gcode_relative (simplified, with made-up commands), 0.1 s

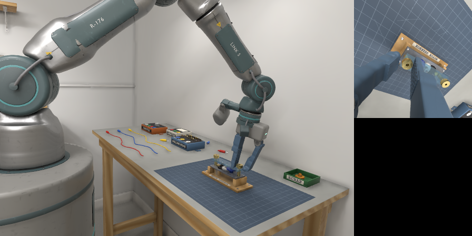R 591 -121 74, -6 17 -98, -33 93 18, 25. Base. Camera 35 -644 344, 52 84 -17, 85 -52 4

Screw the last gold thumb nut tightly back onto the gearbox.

G91 G1 X-2.0 Y-2.0 Z0.3 A0.3 B-0.1 C13.0 S25.5
